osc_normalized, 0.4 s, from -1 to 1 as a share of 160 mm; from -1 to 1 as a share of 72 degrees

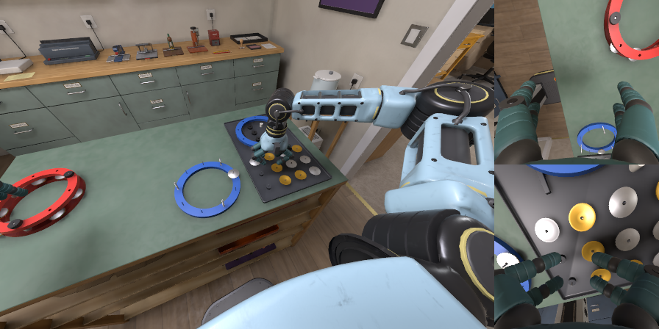R 441 -286 54, 1 1 -100, -40 -92 -1, 35, tips 19 -26 110, 19 26 110, -19 26 110, -19 -26 110. L 436 342 199, 0 0 -100, 98 -21 0, 112, tips 19 66 131, 19 -66 131, -19 -66 131, -19 66 131. Base. Head -26 49. Camera 123 -35 497, 59 -29 -76, -44 -90 0

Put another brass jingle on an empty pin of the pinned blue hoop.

[-0.018, -0.055, -0.096, 0.000, -0.003, -0.067, 0.36, 0.000, 0.000, 0.000, 0.000, 0.000, 0.000, 0.000, 0.000, 0.000, 0.000, 0.000, 0.000, 0.003, 0.000, -0.001, 0.000, 0.000, 0.000, -1.00, 0.000, 0.000, 0.000, 0.000, 0.000, 0.000, 0.000, 0.000, 0.000, 0.000, 0.000, 0.000, 0.000, 0.000, 0.000, 0.000, 0.000]
